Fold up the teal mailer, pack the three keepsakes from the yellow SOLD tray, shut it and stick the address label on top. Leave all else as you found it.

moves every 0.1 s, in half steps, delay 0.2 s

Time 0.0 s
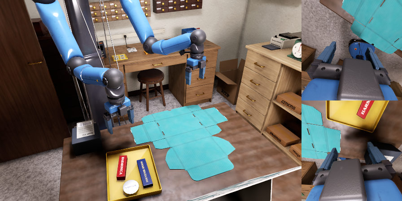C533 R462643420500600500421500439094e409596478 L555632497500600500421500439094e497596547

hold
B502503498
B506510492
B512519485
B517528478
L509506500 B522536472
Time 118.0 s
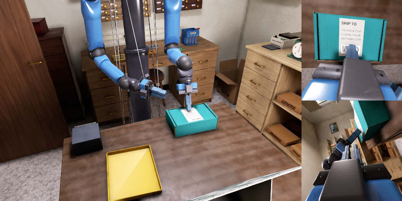C533 R513637474591511459495598517012e412608557 L541652458506588453401500488000e529609565

R457498534 L494436540500500500540
R474498522 L492436548500500500540
L494440549500500500532
R501500498 L498464529
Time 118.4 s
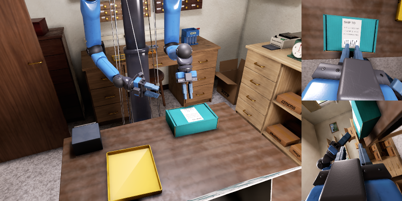C533 R504638480591512459495598517041e407605565 L541639464506588453401500488018e529609568

L501490507
hold
hold
hold
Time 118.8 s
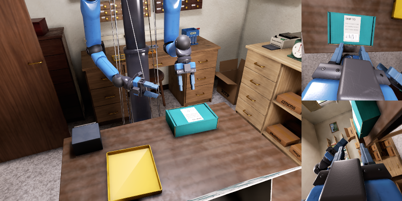C533 R504637481591511459495598517050e406605567 L540631471506588453401500488050e528608573

hold
R499500502 L499498502
R499500502
hold
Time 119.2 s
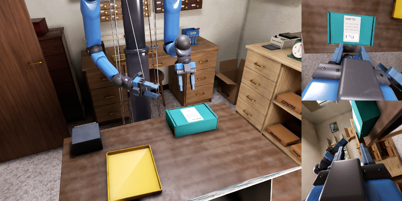C533 R503637481591511459495598517050e406605566 L540631471506588453401500488050e528608573

hold
hold
hold
hold
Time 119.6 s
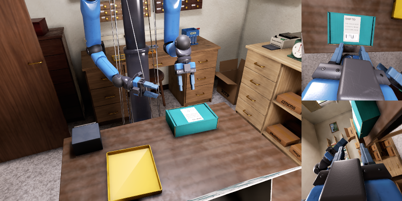C533 R503637481591511459495598517050e406604567 L540631471506588453401500488050e529608573

hold
hold
hold
hold
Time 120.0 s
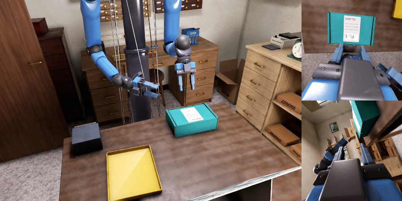C533 R503637481591511459495598517050e406604567 L540631471506588453401500488050e528608573

hold
hold
hold
hold
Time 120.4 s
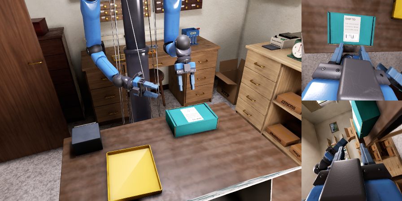C533 R503637481591511459495598517050e406604567 L540631471506588453401500488050e529608573

done
